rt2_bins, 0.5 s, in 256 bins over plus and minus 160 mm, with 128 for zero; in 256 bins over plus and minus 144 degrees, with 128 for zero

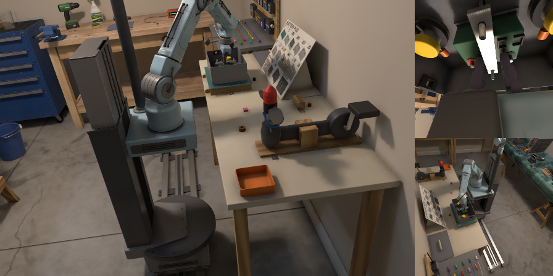R 374 432 944, -18 0 -98, 1 -100 0, 25. Base. Camera 214 -1300 1539, 1 85 -52, 99 -8 -11

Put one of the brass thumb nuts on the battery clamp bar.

0 122 134 148 128 127 128 168 128 128 128
